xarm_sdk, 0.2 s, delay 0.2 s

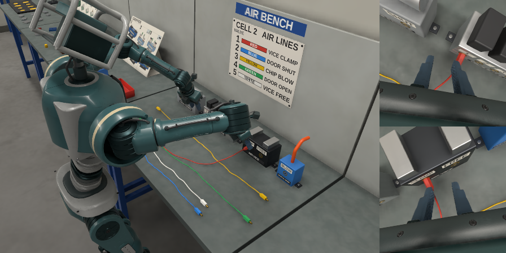R 592 -198 99, 45 -12 -89, -25 -97 1, 32. L 597 167 99, 44 10 -89, 23 -97 1, 32. Base. Camera -229 -903 943, 48 65 -58, 81 -59 0
right.set_servo_cartesian([592.4, -197.9, 98.7, 179.6, -27.6, -14.5])
right.set_gripper_position(251)
left.set_servo_cartesian([596.9, 167.1, 98.7, 179.5, -27.0, 13.8])
left.set_gripper_position(251)
base.move(0.0, 0.0, 0.0)

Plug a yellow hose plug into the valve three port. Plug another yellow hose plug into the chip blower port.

right.set_servo_cartesian([564.8, -255.3, 94.3, 179.8, -27.5, -33.1])
left.set_servo_cartesian([573.0, 230.9, 93.5, 179.8, -26.8, 32.1])
base.move(-0.1, 0.0, 0.0)
